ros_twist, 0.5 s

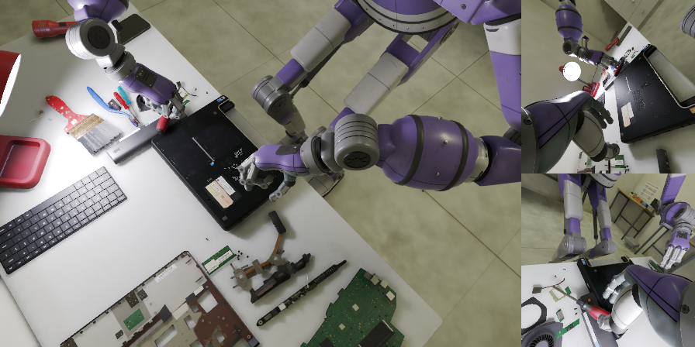R 441 -174 67, 0 0 -100, -59 81 0, 30, tips 15 26 124, 24 71 125, 7 70 125, -10 40 65. L 415 144 126, 41 10 -91, -35 93 -6, 36, tips 15 -21 124, 24 -72 125, 7 -72 125, -10 -40 66. Base. Camera 655 340 788, -35 -30 -89, -76 65 8

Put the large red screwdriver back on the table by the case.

right_twist: {linear: {x: 0.000, y: -0.002, z: -0.053}, angular: {x: -0.01, y: -0.01, z: 0.00}}
right_gripper: {position: 0.034}
right_thumb: {thumb_x: -0.001, thumb_y: -0.009, thumb_z: 0.001}
right_index: {index_x: 0.000, index_y: 0.000, index_z: 0.000}
right_middle: {middle_x: 0.000, middle_y: 0.003, middle_z: 0.001}
right_ring: {ring_x: 0.001, ring_y: 0.000, ring_z: 0.002}
left_twist: {linear: {x: 0.000, y: 0.000, z: 0.000}, angular: {x: 0.00, y: 0.00, z: 0.00}}
left_gripper: {position: 0.036}
left_thumb: {thumb_x: 0.000, thumb_y: 0.000, thumb_z: 0.000}
left_index: {index_x: 0.000, index_y: 0.000, index_z: 0.000}
left_middle: {middle_x: 0.000, middle_y: 0.000, middle_z: 0.000}
left_ring: {ring_x: 0.000, ring_y: 0.000, ring_z: 0.000}
cmd_vel: {linear: {x: 0.000, y: 0.000}, angular: {z: 0.000}}
